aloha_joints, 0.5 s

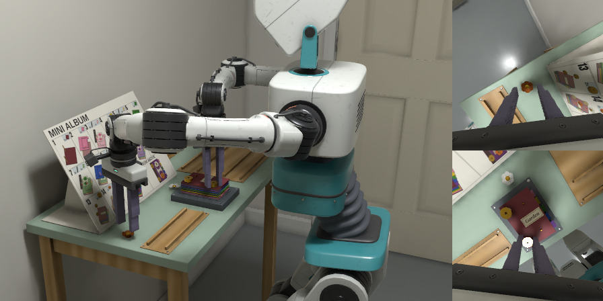R joints 89 11 -88 112 90 -93 150, 321 16 58, 0 0 -100, -75 -66 0, 23. L joints 109 50 -119 102 -81 73 -68, 465 264 29, 0 0 -100, 90 -44 1, 46. Torso joints 296. Base. Camera -188 1409 728, 30 -88 -36, -95 -32 0
[1.905, 0.866, -2.080, 1.780, -1.406, 1.280, -1.188, 0.36, 1.554, 0.195, -1.528, 1.955, 1.572, -1.615, 2.611, 0.18, 0.296, 0.000, 0.000, 0.000]

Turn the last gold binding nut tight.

[1.866, 0.865, -2.091, 1.777, -1.437, 1.244, -1.184, 0.36, 1.554, 0.195, -1.527, 1.955, 1.572, -1.614, 2.619, 0.10, 0.296, 0.000, 0.000, 0.000]
